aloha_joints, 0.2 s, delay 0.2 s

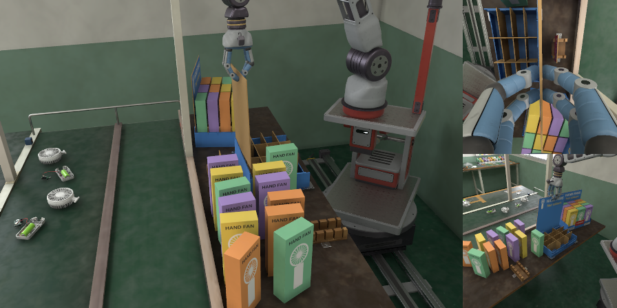R joints 36 19 92 7 68 12, 755 -298 357, 9 6 -99, 65 -76 1, 0, tips 18 -6 146, 18 8 146, -18 8 146, -18 -6 146. Torso joints 381. Base. Camera 1988 414 834, -75 -46 -47, -50 86 -4
[0.621, 0.325, 1.600, 0.115, 1.179, 0.202, 0.00, 0.018, -0.006, 0.146, 0.018, 0.008, 0.146, -0.018, 0.008, 0.146, -0.018, -0.006, 0.146, 0.381, 0.000, 0.000, 0.000]

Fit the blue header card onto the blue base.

[0.587, 0.341, 1.617, 0.064, 1.153, 0.253, 0.00, 0.018, 0.007, 0.139, 0.018, -0.011, 0.137, -0.018, -0.010, 0.137, -0.018, 0.011, 0.137, 0.381, 0.000, 0.000, 0.000]
